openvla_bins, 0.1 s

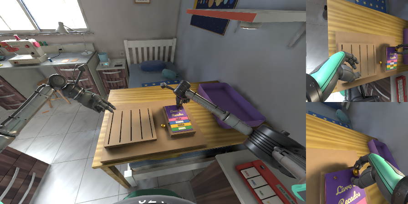R 171 18 666, 0 73 68, 52 -58 63, 34, tips 15 22 125, 24 71 126, 6 71 126, -10 42 65, -22 39 59. L -206 33 501, 82 57 5, 12 -7 -99, 21, tips 11 -37 124, 21 -80 125, 4 -67 125, -10 -40 66, -22 -39 59. Base. Head -2 41. Camera 556, 0 -73 -69

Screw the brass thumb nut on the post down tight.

128 128 128 128 98 101 91 128 128 128 128 128 128 128 128 128 128 128 128 128 128 128 128 128 128 128 128 128 56 128 128 128 128 128 128 128 128 128 128 128 128 128 128 128 128 128 128 128 128
